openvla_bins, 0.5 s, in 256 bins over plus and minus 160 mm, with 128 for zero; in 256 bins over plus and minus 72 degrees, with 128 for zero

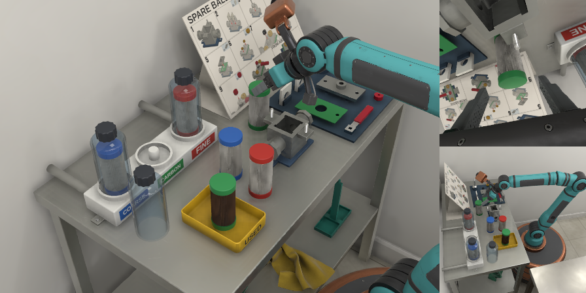R 124 -154 1408, -41 24 88, -77 43 -47, 79. Camera 1815, -2 -75 -66

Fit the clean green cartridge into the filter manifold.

105 141 172 128 118 119 184
